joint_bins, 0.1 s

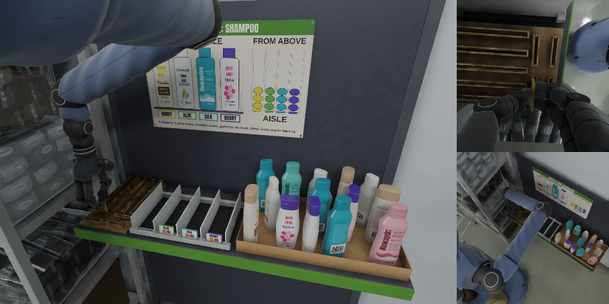R joints 87 0 -115 89 -65 -3 -1, 668 186 64, 0 0 -100, -100 1 0, 0, tips 0 -10 176, 15 10 177, -15 9 178. Torso joints 909. Base. Camera 59 -416 605, 87 23 -45, 24 -97 -2

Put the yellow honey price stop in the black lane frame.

132 129 131 132 125 131 130 0 128 128 128 128 128 128 128 128 128 128 128 128 128
